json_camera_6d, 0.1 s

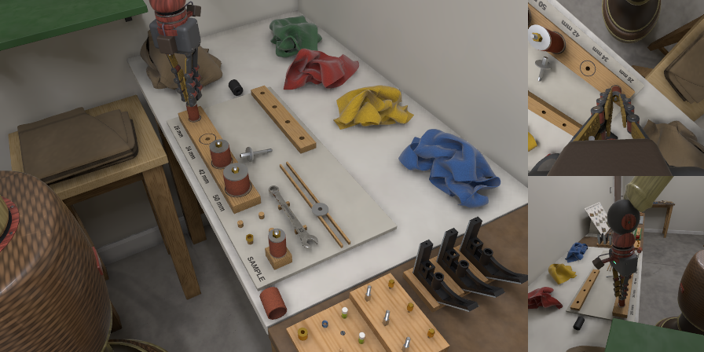R -173 -190 1086, 8 72 69, -92 -21 33, 14. Base. Camera 705, -7 -72 -69
{"arm": {"position": [-0.173, -0.190, 1.086], "rotation": [-0.385, 0.662, -0.642, -0.919, -0.214, 0.331], "gripper": 0.014}, "base": [0.000, 0.000, 0.000]}

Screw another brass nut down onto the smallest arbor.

{"arm": {"position": [-0.173, -0.189, 1.088], "rotation": [-0.386, 0.663, -0.642, -0.919, -0.216, 0.329], "gripper": 0.026}, "base": [0.000, 0.000, 0.000]}
